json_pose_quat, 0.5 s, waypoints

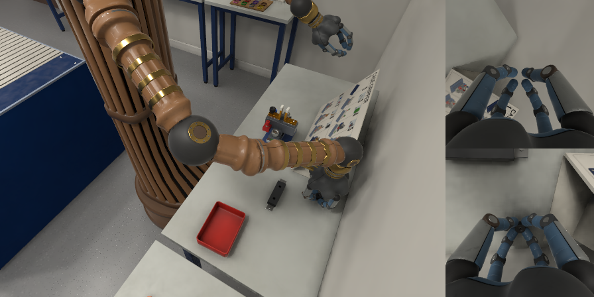R 766 -168 22, 1 9 -100, 75 65 6, 18, tips 0 -18 178, 19 0 178, 0 20 178, -19 0 178. L 674 459 238, 75 27 -60, -11 95 29, 19, tips 0 19 179, 20 0 179, 0 -19 179, -19 0 179. Base. Camera 654 -721 845, -27 57 -78, 90 43 0
{"right": {"position": [0.766, -0.168, 0.022], "rotation": [0.015, -0.414, -0.909, -0.040], "gripper": 0.018, "thumb": [0.000, -0.018, 0.178], "index": [0.019, 0.000, 0.178], "middle": [0.000, 0.020, 0.178], "ring": [-0.019, 0.000, 0.178]}, "left": {"position": [0.674, 0.459, 0.238], "rotation": [0.416, 0.014, 0.896, 0.157], "gripper": 0.019, "thumb": [0.000, 0.019, 0.179], "index": [0.020, 0.000, 0.179], "middle": [0.000, -0.019, 0.179], "ring": [-0.019, 0.000, 0.179]}, "base": [0.000, 0.000, 0.000]}

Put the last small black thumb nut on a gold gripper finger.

{"right": {"position": [0.765, -0.166, 0.214], "gripper": 0.003, "thumb": [0.000, -0.008, 0.173], "index": [0.006, 0.001, 0.171], "middle": [0.000, 0.006, 0.171], "ring": [-0.006, 0.000, 0.171]}, "left": {"thumb": [0.000, 0.020, 0.179], "index": [0.020, 0.001, 0.179], "middle": [0.000, -0.020, 0.179]}}
